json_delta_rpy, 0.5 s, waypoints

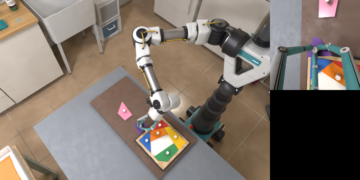R 552 -217 98, 43 -27 -86, -73 46 -51, 11, tips 0 -11 199, 10 6 199, -10 6 199. Base. Camera 881 90 1233, -36 -38 -85, -73 69 0

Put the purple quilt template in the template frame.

{"arm": {"position": {"x": 6.6, "y": 57.1, "z": -0.1}, "rotation": {"roll": 0.9, "pitch": 0.9, "yaw": 37.7}, "grip": 0.00, "thumb": {"thumb_x": 0.0, "thumb_y": 8.8, "thumb_z": -2.9}, "index": {"index_x": -14.3, "index_y": -6.8, "index_z": -5.5}, "middle": {"middle_x": 14.4, "middle_y": -7.2, "middle_z": -5.9}}, "base": {"forward": 0.0, "left": 0.2, "turn_left": 0.0}}
